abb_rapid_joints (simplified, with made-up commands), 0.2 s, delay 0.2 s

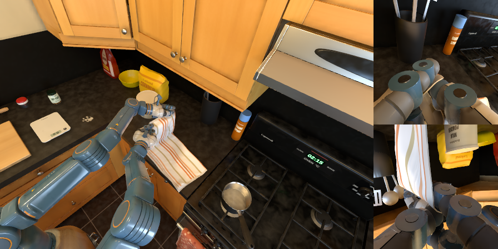R joints -13 63 25 87 6 -38 -124, 649 210 1163, 83 54 -16, -52 84 18, 0, tips 0 4 111, 23 1 115, -22 -8 110. L joints -8 78 -82 42 -49 -62 -160, 812 221 1167, 81 -47 -34, -38 -88 29, 0, tips 0 -1 113, 22 -5 118, -22 -5 117. Torso joints 271. Camera 296 -293 1870, 53 41 -74, 67 -74 8
T_ROB_R: MoveAbsJ [-12.8,62.5,25.2,87.3,6.3,-38.2,-124.3], v10, fine, tool0;
T_ROB_R: g_MoveTo 0.0;
T_ROB_R: Set_thumb [0.0,3.6,110.6];
T_ROB_R: Set_index [23.5,0.5,115.2];
T_ROB_R: Set_middle [-22.2,-7.6,110.0];
T_ROB_L: MoveAbsJ [-8.5,78.4,-81.8,42.2,-49.3,-61.6,-160.3], v10, fine, tool0;
T_ROB_L: g_MoveTo 0.0;
T_ROB_L: Set_thumb [0.0,-0.9,112.8];
T_ROB_L: Set_index [22.1,-4.7,117.7];
T_ROB_L: Set_middle [-22.0,-4.6,117.0];
Set_torso [270.5];

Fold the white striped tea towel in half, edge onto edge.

T_ROB_R: MoveAbsJ [-1.7,59.0,30.7,97.3,4.3,-39.1,-115.2], v300, fine, tool0;
T_ROB_R: Set_thumb [0.0,13.2,101.8];
T_ROB_R: Set_index [15.4,-10.4,107.1];
T_ROB_R: Set_middle [-15.6,-10.7,108.1];
T_ROB_L: MoveAbsJ [-15.6,80.4,-80.3,48.8,-47.7,-62.8,-166.5], v200, fine, tool0;
T_ROB_L: Set_thumb [0.0,-12.8,103.0];
T_ROB_L: Set_index [15.2,6.4,110.9];
T_ROB_L: Set_middle [-15.6,4.9,110.4];
